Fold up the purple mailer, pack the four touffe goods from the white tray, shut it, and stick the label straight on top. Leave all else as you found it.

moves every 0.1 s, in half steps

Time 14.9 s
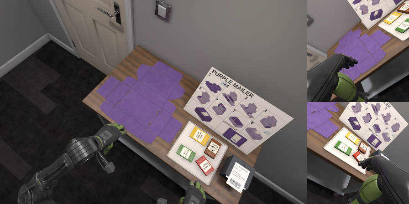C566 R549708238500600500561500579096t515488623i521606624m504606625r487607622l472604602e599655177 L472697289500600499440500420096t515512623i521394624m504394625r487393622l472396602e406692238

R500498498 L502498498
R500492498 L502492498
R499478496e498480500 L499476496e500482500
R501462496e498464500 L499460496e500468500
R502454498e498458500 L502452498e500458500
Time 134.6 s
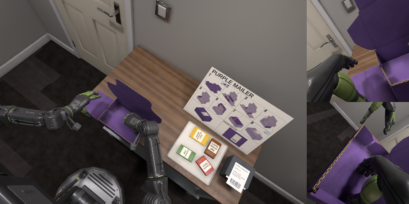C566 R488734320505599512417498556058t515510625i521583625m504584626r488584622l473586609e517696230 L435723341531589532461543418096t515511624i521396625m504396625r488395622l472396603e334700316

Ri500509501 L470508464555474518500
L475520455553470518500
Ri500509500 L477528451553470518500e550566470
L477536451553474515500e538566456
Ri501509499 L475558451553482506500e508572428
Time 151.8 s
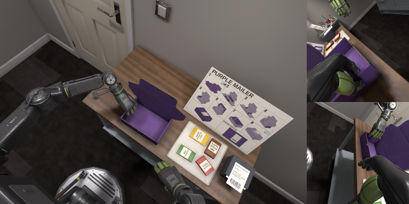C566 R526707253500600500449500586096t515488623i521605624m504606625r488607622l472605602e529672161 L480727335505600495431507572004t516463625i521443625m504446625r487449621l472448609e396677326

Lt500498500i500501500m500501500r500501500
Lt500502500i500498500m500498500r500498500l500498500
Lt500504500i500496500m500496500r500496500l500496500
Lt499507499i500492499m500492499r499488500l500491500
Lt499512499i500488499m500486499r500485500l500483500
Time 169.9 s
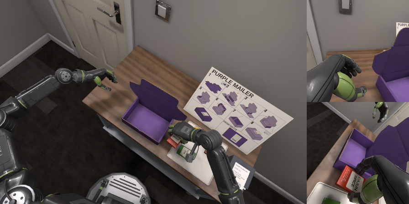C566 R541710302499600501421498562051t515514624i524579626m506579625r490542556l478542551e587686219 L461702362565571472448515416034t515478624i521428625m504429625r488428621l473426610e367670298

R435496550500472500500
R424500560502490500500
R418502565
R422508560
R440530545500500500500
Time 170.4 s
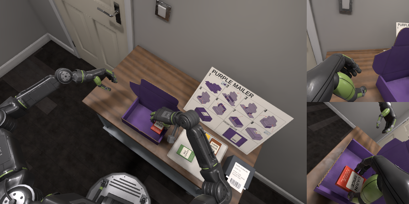C566 R520712319499600501416499554051t515514624i524579626m506579625r490542556l478542551e574688241 L461702362565571472448515416034t515478624i521428625m504429625r488428621l473426610e367670298

R462552528
R481568511502500500500
R496570501e493530491
R501560496e497522490
R501546496
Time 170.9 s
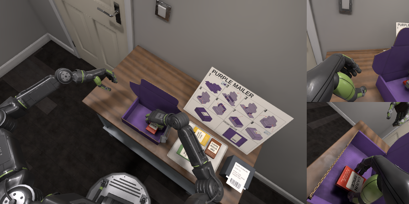C566 R517730322499600501416499555051t515514624i524579626m506579625r490542556l478542551e570695243 L461702362565571473448515416034t515478624i521428625m504429625r488428621l473426610e367670298

R502530498
R500516498
hold
hold
R502500498
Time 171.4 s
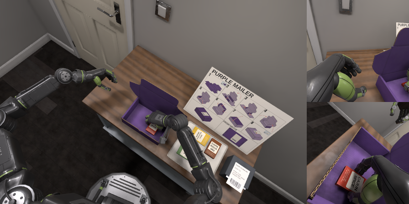C566 R517733322499600501416498555051t515514624i524579626m506579625r490542556l478542551e569697242 L461702362565571472448515416034t515478624i521428625m504429625r488428621l473426610e367670298

hold
L504498497
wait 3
Rt501506500i500497500m500497500r500501500
Rt500499500i500499500m500499500r500500499
Rt500498500i500502500m500502500r500499500
Rt500496500i500505500m500504500r500499500
Rt500494500i500508500m500508500r500499502l500499501
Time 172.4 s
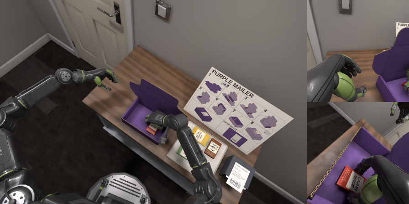C566 R517733322499600501416498555054t515511624i524580626m506580625r490541556l478542551e569697242 L461702362565571472448515416034t515478624i521428625m504429625r488428621l473426610e367670298

Rr500499503l501497503
Rt500497500i500503500m500504500r500499507l501498505 L501496496
hold
hold
Rr500500502l500500502
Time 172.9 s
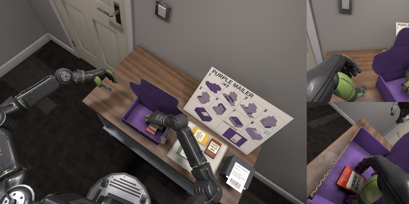C566 R517734322499600501416498555066t515506625i524587626m506587625r490540563l479539556e569697242 L461702362565571472448515416034t515478624i521428625m504429625r488428621l473426610e367670298

R502492498r500500502
R501482496r500500502l500500502
R502460498t500501500r500500502
R502432498l500500502
R507418493t500499500i500502500m500502500
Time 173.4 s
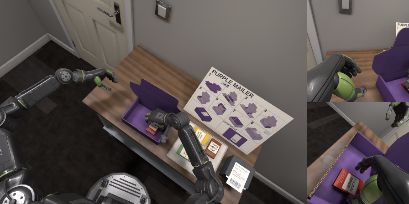C566 R517725322499600501416498555066t515507625i524587626m506587625r490540566l478539559e570693244 L461702362565571472448515416034t515478624i521428625m504429625r488428621l473426610e367670298

R516418486500502500500
R536434470498504500500
R561460449498506500500t500499500
R578482436500510498500
R579490434500514498500e551488424
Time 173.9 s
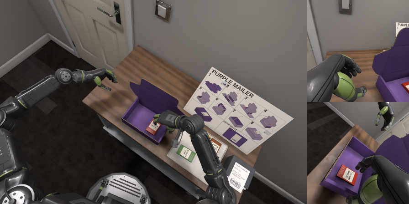C566 R529711312500600501419499559069t515505625i524589626m507589625r490540566l478539560e579687234 L461702362565571472448515416034t515478624i521428625m504429625r488428621l473426610e367670298

R569494443498522500500
R552498456498538500500 L500498498
R539504466500550498500
R532506469500556498500
R530506471500558500500
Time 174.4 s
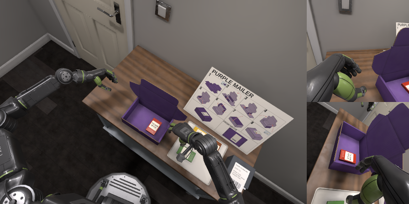C566 R543711300500600500447500585069t515505625i524589626m507589625r490540566l478539560e589685215 L461702362565571472448515416034t515478624i521428625m504429625r488428621l473426610e367670298

R530506471502560500500
R532508471500560500500
R530508471500560500500
R530508471500560498500
R530508473500560498500
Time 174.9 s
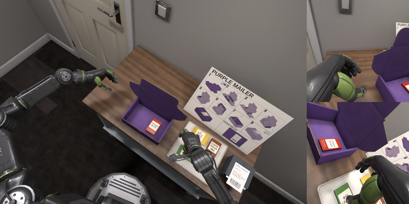C566 R552714292500600500501500600069t515505625i524589626m507589625r490540566l478539560e591683204 L462702362565571472448515416034t515478624i521428625m504429625r488428621l473426610e367670298

R530516473502560500500
R528530474502560500500
R523538478502552498500
R516538486504538497500
R511528490502524498500
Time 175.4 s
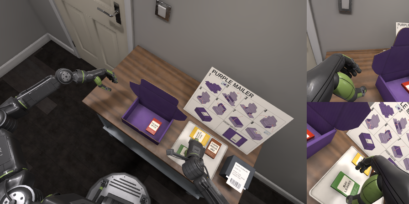C566 R559723286501600502549498587069t515505625i524589626m507589625r490540566l478539560e590687201 L462702362565571472448515416034t515478624i521428625m504429625r488428621l473426610e367670298

R505512495500510500500
R500502498
hold
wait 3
L498498498
hold
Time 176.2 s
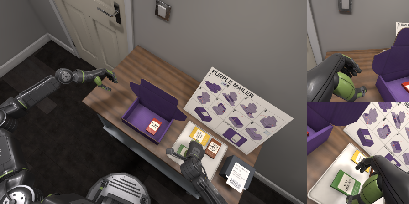C566 R560725286501600501553498585069t515505625i524589626m507589625r490540566l478539560e590688201 L461702362565571472448515416034t515478624i521428625m504429625r488428621l473426610e367670298

hold
hold
R500508498e502496500
R500518498
R500528498
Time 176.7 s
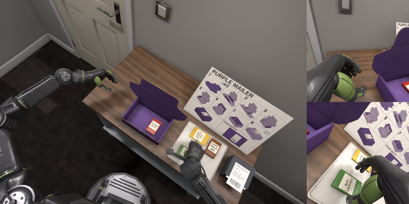C566 R560727286501600501553498585069t515505625i524589626m507589625r490540566l478539560e590687201 L461702362565571472448515416034t515478624i521428625m504429625r488428621l473426610e367670298

R500534498
R500530498
R499524496
R500514498
R500508498
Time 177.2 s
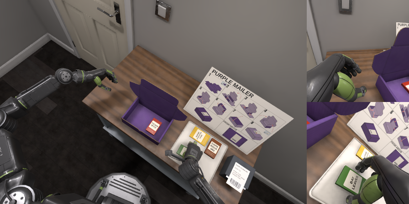C566 R560734286501600501553498585069t515505625i524589626m507589625r490540566l478539560e589690200 L461702362565571473448515416034t515478624i521428625m504429625r488428621l473426610e367670298

R500504498
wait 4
R500500498
hold
R500502498
hold
hold
R500500498
R500498498t500505500i500496500m500494500
Rt500512500i500490500m500488500
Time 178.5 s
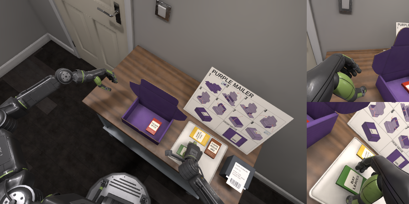C566 R560735286501600501553499585068t515505624i524588626m506588625r490540566l478539560e589690200 L461702362565571472448515416034t515478624i521428625m504429625r488428621l473426610e367670298

Ri500490500m500488500
Rt500510500i500490500m500495500
Rt500498500
Rt500502499i499499499m500498499
Rt500507499i499498499m500495499r500501498l501500498
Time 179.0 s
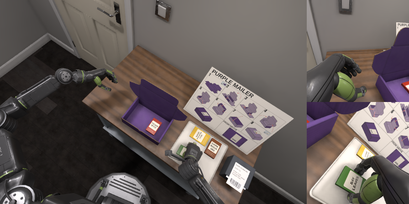C566 R560735286501600501553499585053t515511625i524578626m506579625r490540566l478539560e589690200 L461702362565571472448515416034t515478624i521428625m504429625r488428621l473426610e367670298

Rt501514499i499496499m500494499r500500497
Rt501512499l501501497
Rt501513499i500494500m500493499r500500497
Rr500500497l501500498
Rr500500497l500500498
